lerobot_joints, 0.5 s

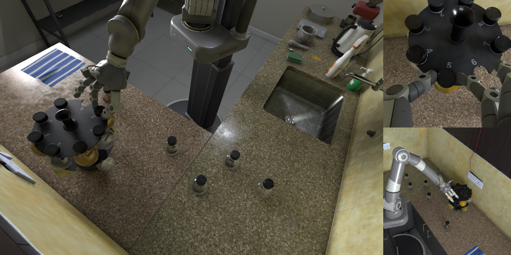R joints -55 24 -39 126 79 9 22, 610 173 259, 55 9 -83, 16 -99 0, 33, tips 0 -31 175, 30 95 176, 0 26 178, -30 100 175. Torso joints 872. Camera 659 682 840, -39 -39 -83, -80 59 10
{"j1.pos": -55.4, "j2.pos": 24.3, "j3.pos": -39.3, "j4.pos": 125.8, "j5.pos": 79.4, "j6.pos": 8.6, "j7.pos": 22.3, "grip.pos": 22, "thumb_x.pos": 0.0, "thumb_y.pos": -30.6, "thumb_z.pos": 175.3, "index_x.pos": 30.3, "index_y.pos": 94.7, "index_z.pos": 176.1, "middle_x.pos": 0.0, "middle_y.pos": 25.9, "middle_z.pos": 177.5, "ring_x.pos": -30.3, "ring_y.pos": 100.0, "ring_z.pos": 174.5, "t1.pos": 871.7}

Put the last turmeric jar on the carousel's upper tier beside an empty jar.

{"j1.pos": -80.6, "j2.pos": 42.0, "j3.pos": -63.5, "j4.pos": 119.3, "j5.pos": 57.5, "j6.pos": 20.1, "j7.pos": 67.3, "grip.pos": 12, "thumb_x.pos": 0.0, "thumb_y.pos": -16.6, "thumb_z.pos": 170.8, "index_x.pos": 30.3, "index_y.pos": 94.3, "index_z.pos": 176.3, "middle_x.pos": 0.0, "middle_y.pos": 4.0, "middle_z.pos": 169.6, "ring_x.pos": -30.3, "ring_y.pos": 99.7, "ring_z.pos": 174.7, "t1.pos": 871.8}
